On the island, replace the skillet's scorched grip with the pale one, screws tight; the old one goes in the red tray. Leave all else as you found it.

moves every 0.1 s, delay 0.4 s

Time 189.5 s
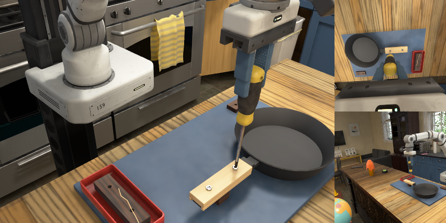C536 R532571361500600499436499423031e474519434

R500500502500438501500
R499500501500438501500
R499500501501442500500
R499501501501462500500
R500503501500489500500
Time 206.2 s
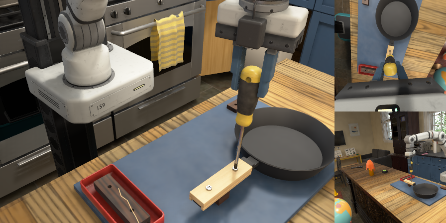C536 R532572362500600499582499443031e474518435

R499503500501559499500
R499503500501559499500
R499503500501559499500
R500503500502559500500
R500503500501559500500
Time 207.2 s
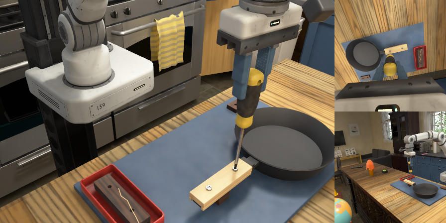C536 R531572361500600499412499453031e474519434

R501503500501505500500
hold
hold
R500503500500510499500
R499503500500516499500
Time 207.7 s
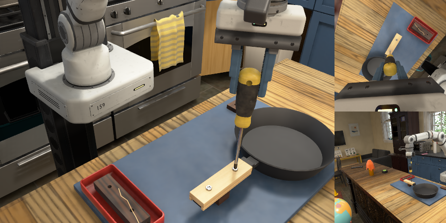C536 R531572361500600500402500521031e474519435

R499503500501513500500
R500503500501507500500
hold
hold
R500500500500501500504
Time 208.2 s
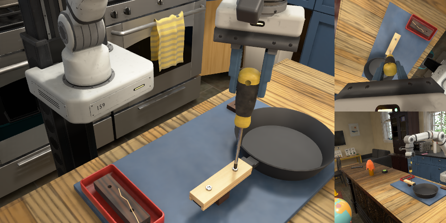C536 R531572361500600499405500531031e474519435

R500496500501499500500
R500490500501493500500
R500485500500485500500
R500487501500474500500
R500491500500463500500
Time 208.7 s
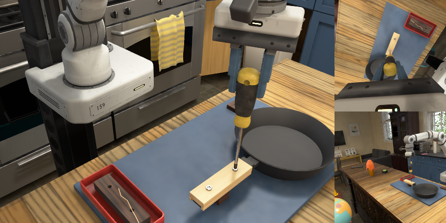C536 R531572361500600500406500535031e474518435

R500495500500453500500
R500497500500447500500
R500500501500445501500
R499501502499445502500
R495500507498446504500
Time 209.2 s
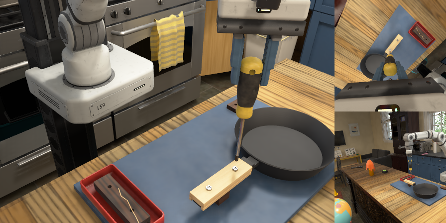C536 R531567361500600500400500500031e474519434

R490499515497448507500
R483502526495452513500
R478504534493455519500
R473506542492458523500
R470509544493460526500
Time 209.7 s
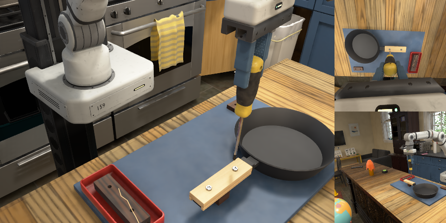C536 R530567362498600499443498418031e474518436

R468514543496462529500
R470517540498466530500
R475523532499474527500
R480528524499481522500
R487533513499489515500
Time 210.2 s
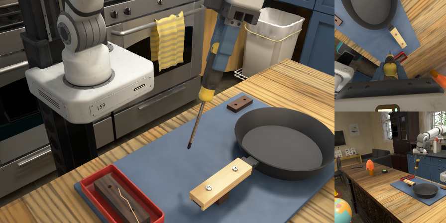C536 R518570380474594476522482404031e466505456

R493537506498495510500
R498539503498499506500
R503539504498500504500
R508537507498500502500
R511537510
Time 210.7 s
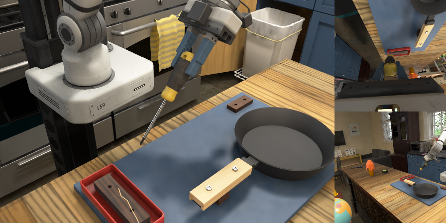C536 R506583394452576457565498424031e463502466

R513537512
R513537512
R511533510
R508529507
R505524505
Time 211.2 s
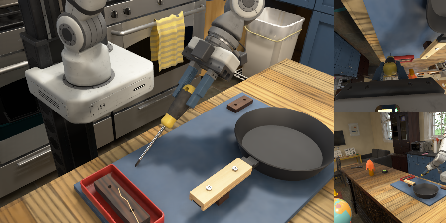C536 R508602397447570453566500425032e474507462

R503520503
R502515502
R501510501501500499500
R500506501
hold
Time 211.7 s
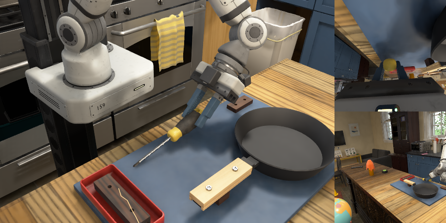C536 R513619401446570453566500425031e485513459

hold
hold
R500500500500500499521
hold
hold
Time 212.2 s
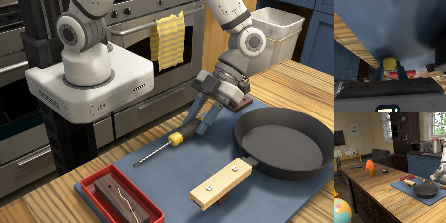C536 R513623402447570453567500425032e487515458

R500500500501500500500
hold
hold
R500496500
R501489501
R503479503501500498500
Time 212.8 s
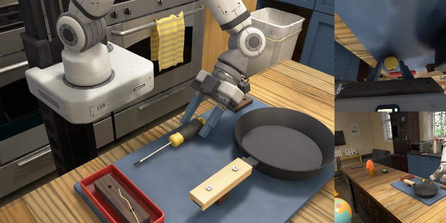C536 R513623402447571453567500425053e487515458

R505469505503500496500
R507459506506501493500
R509452507509501490500
R510449508511500487500
R509449508512500486500
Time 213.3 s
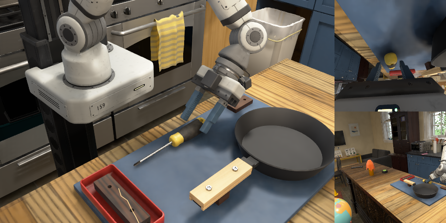C536 R514619402448571453567500426053e485513460

R508456507511500488500
R507467506509500490500
R505479504505500494500
R502490502502500497500
hold
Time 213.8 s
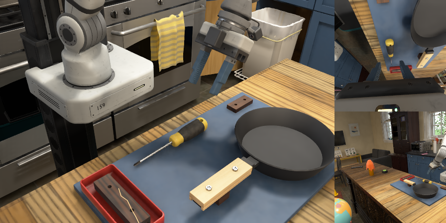C536 R518595406463586467566500425053e468503467

hold
hold
hold
hold
hold
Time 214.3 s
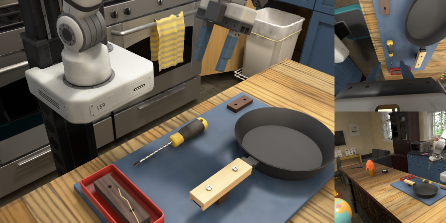C536 R520585408472592474567500425053e462501469

hold
hold
hold
hold
hold
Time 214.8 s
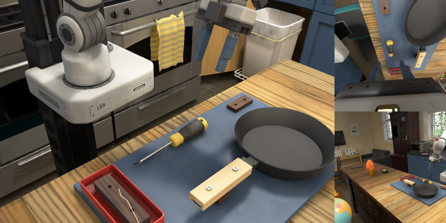C536 R520585408472592474567500425053e462501469

hold
hold
hold
hold
hold
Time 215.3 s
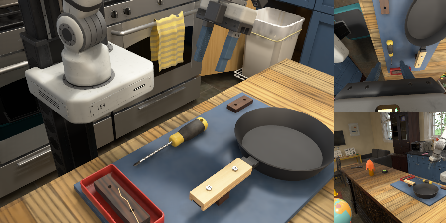C536 R520585408472592474567500425053e462501469

done
